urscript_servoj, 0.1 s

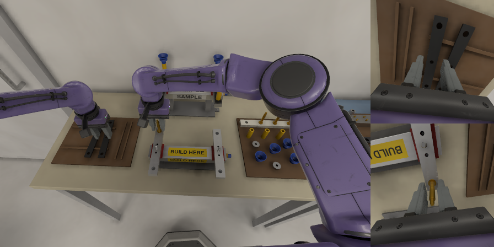R joints 112 -5 58 71 -33 -81 91, 510 74 951, 0 0 -100, 9 100 0, 24. L joints 123 46 35 98 -49 -71 54, 518 295 902, 0 0 -100, 1 100 0, 37. Torso joints 756. Base. Camera 125 -4 1464, 61 -3 -79, -5 -100 0
servoj([1.9591, -0.0862, 1.0144, 1.2337, -0.5673, -1.4191, 1.5874]) # right
rq_move(190) # right
servoj([2.1550, 0.7980, 0.6162, 1.7112, -0.8547, -1.2327, 0.9492]) # left
rq_move(156) # left
set_torso([0.756])
set_base([0.000, 0.000, 0.0000])

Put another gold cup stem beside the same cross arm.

servoj([1.9698, -0.0844, 1.0196, 1.2332, -0.5556, -1.4314, 1.5893]) # right
set_base([0.000, 0.000, -0.0002])
